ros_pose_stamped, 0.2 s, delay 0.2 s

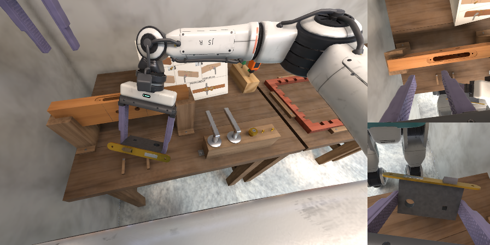R 355 69 156, -41 28 -87, 34 93 14, 112. L 509 208 377, 0 0 -100, 4 -100 0, 50. Base. Head -10 53. Camera 143 -12 519, 59 -10 -80, -17 -99 0
right_pose: {position: {x: 0.3548, y: 0.0687, z: 0.1559}, orientation: {x: -0.152, y: -0.954, z: -0.108, w: 0.233}}
right_gripper: {position: 0.1119}
left_pose: {position: {x: 0.5094, y: 0.2078, z: 0.3770}, orientation: {x: -1.000, y: -0.018, z: 0.000, w: 0.001}}
left_gripper: {position: 0.0500}
base: {forward: 0.0000, left: 0.0000, turn_left: 0.000}
head: {pan: -0.168, tilt: 0.928}

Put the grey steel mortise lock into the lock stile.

right_pose: {position: {x: 0.3580, y: 0.0468, z: 0.1874}, orientation: {x: -0.216, y: -0.901, z: -0.147, w: 0.347}}
right_gripper: {position: 0.1018}
left_pose: {position: {x: 0.4718, y: 0.1702, z: 0.3621}, orientation: {x: -0.996, y: 0.080, z: -0.036, w: -0.012}}
